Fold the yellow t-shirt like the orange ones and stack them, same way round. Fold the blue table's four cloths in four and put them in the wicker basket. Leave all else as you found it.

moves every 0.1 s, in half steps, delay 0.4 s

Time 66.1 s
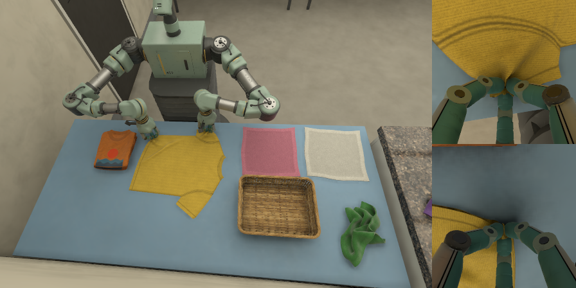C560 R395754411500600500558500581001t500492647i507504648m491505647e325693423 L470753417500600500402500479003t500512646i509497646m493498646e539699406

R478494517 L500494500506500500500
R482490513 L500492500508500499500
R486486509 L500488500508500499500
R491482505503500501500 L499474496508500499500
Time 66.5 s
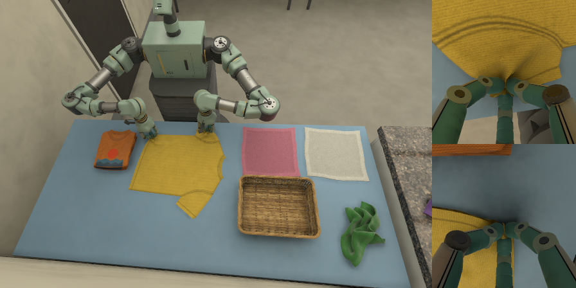C560 R393754413500600500558500581001t500492647i507504648m491505647e324693424 L470753418500600502402501479003t500512646i509497646m493498646e539699406

R494478500506500500500 L499460492508500499500
R496474495511500500500 L499444485508500499500
R496472491513500500500 L499436479508500499500
R497468486513500500500 L496434472508500499500
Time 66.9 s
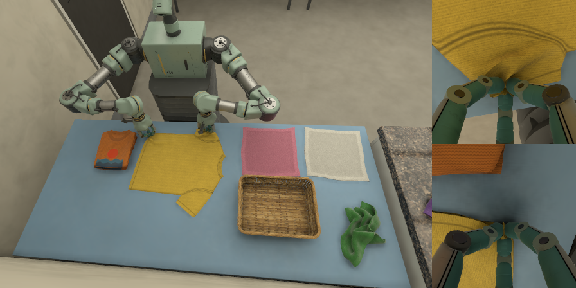C560 R390753415500600500557500582001t500492647i507504648m491505647e321692426 L470752417501600506402502479003t500512646i509497646m493498646e539699406

R498468484513500500500 L496436465511500500500
R499468479512500498500 L495442459511500500500
R498470477512500498500 L495448457510500498500
R497474475512500498500 L495456453508500499500
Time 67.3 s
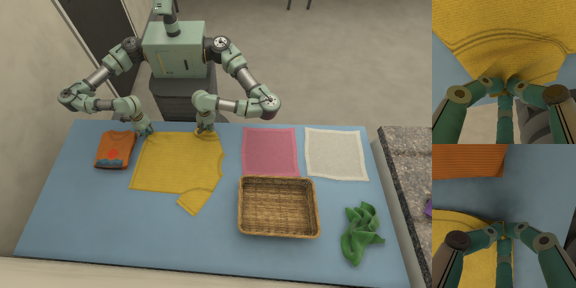C560 R389749414500600505558496582001t500492647i507504648m491505647e321689426 L470745415501599510402503480003t500512646i509497646m493498646e538694405

R497478475513500500500 L493462453508500499500
R497482475511500500500 L495470453508500499500
R497486475511500500500 L495476453508500499500
R495488476510500498500 L496480455506500500500
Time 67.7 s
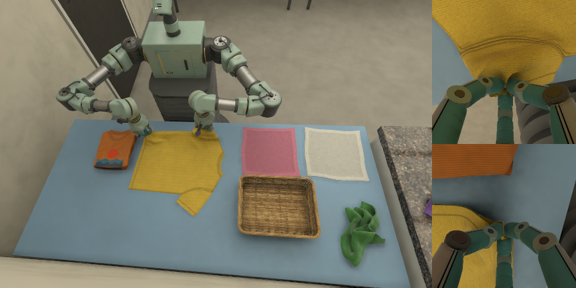C560 R389745411501599512557490581001t500492647i507505648m491505647e321686425 L469736409501599516402505480003t500512646i509497646m493498646e537687403

R497492480510500498500 L495484457506500500500
R497494482508500499500 L495488463506500500500
R498494484506500500500 L496492467
R498496484506500500500 L498494471504500500500
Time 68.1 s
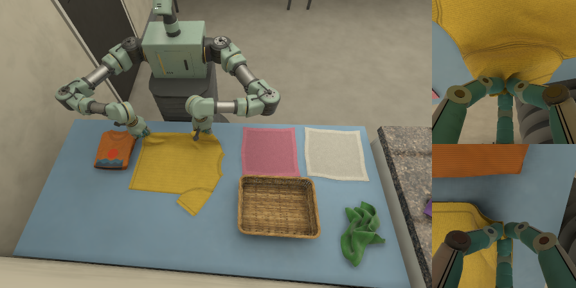C560 R388742407501598518557485580001t500492647i507505648m491505647e323684424 L468731402502598521402506480003t500512646i509497646m493498646e535682402

R498496488 L497496475
R500498494504500500500 L498496484502500499500
R499498498
hold
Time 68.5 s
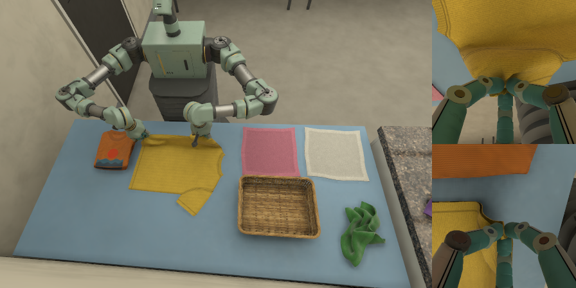C560 R388741404502597523557480580001t500492647i507505648m491505647e324683423 L467729395502597524402507480003t500512646i509497646m493498646e533680401

hold
hold
hold
hold
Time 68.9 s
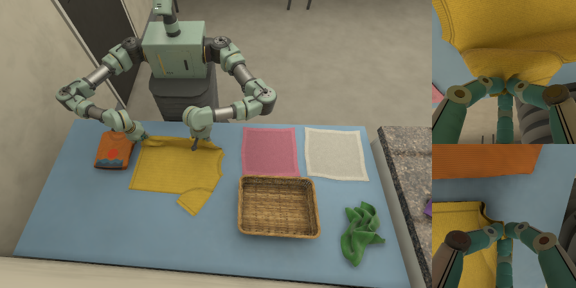C560 R387741402502597525557478579001t500492647i507505648m491505647e325682422 L467728392502597526402507480003t500512646i509497646m493498646e531679400

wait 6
R499498496502500499500 L499500492502500499500
R498498490504500499500 L497502482504500500500
R498500484506500500500 L496506467506500500500
R498502477508500499500 L495510459508500499500
R497506475509500501500 L495516453510500498500
R496508472510500498500 L494520449511500500500
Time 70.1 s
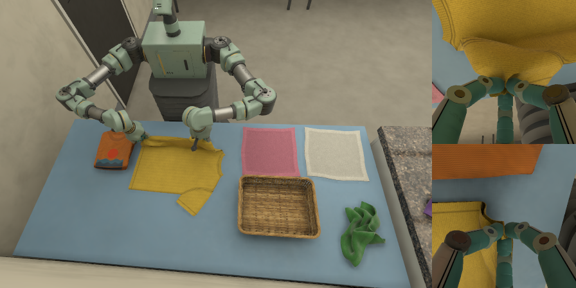C560 R387741402502596526557477579001t500492647i507505648m491505647e325682422 L467728391502596526402508480003t500512646i509497646m493498646e531678400

R496512472511500500500 L496530448511500500500
R496516472513500500500 L496536448511500500500
R496520474513500500500 L497544452512500498500
R496522474512500498500 L496548455512500498500
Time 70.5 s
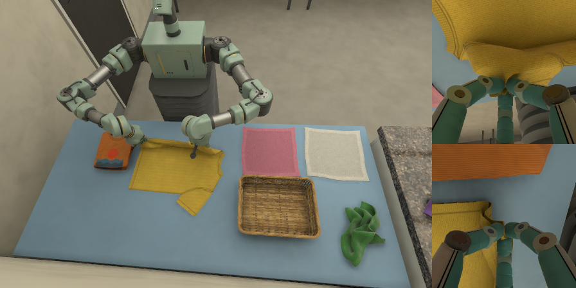C560 R387742398502595531557474578001t500492647i507505648m491505647e327682420 L466731384503595531402509481003t500512646i509497646m493498646e527678398

R495524476512500498500 L496550461512500498500
R497522480510500498500 L496550465511502500500
R498522484511500500500 L496550472511502500500
R499522485509500501500 L497548475509500501500
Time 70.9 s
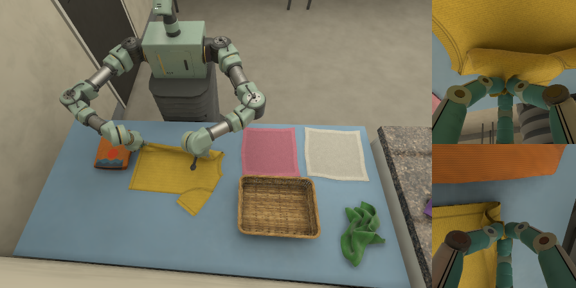C560 R386744393503593537557468576001t500492647i507505648m491505647e331683418 L465737376503593538402511481003t500512646i509497646m493498646e521679396

R500520489509500501500 L499542481508500499500
R499516492506500500500 L500534487
R499510496 L500522494504500499500
R499504498502500499500
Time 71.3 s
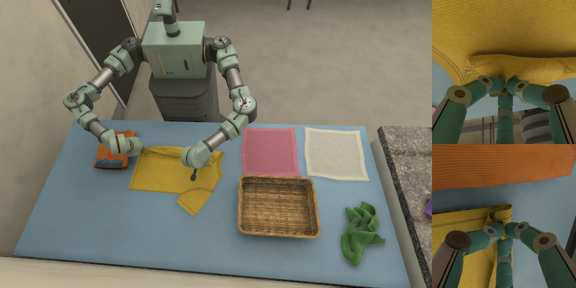C560 R385748390504590543557463573001t500492647i507505648m491505647e334684415 L464745370504590544402512483003t500512646i509497646m493498646e513683394

hold
hold
hold
R501490508 L502482512
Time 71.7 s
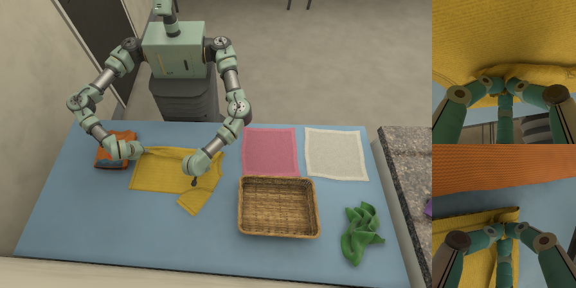C560 R385751388504589546557460572001t500492647i507505648m491505647e337686414 L464751368504588547402514483003t500512646i509497646m493498646e508686392

R501484515 L501466521498500501500e516490503
R501476521498500501500 L504448533e530486506
R503472525e493492503 L505440541e535480508
R504470528e488488507 L507440547497500499500
R504472533498500501500 L507442553497500499500
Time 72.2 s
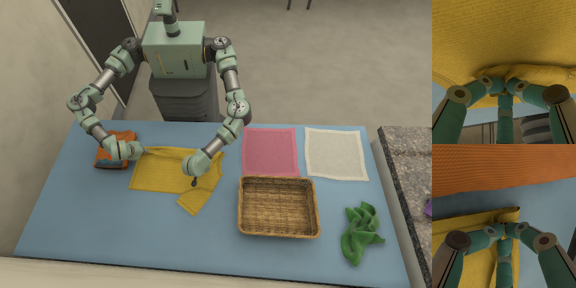C560 R385751388504588547557460572001t500492647i507505648m491505647e337686413 L464750368504588547402514483003t500512646i509497646m493498646e508686392

R503474537 L506448562
R505474541497500499500 L507452570498500501500
R506476545497500499500 L508460578498500501500
R505482547 L509468582496500501500
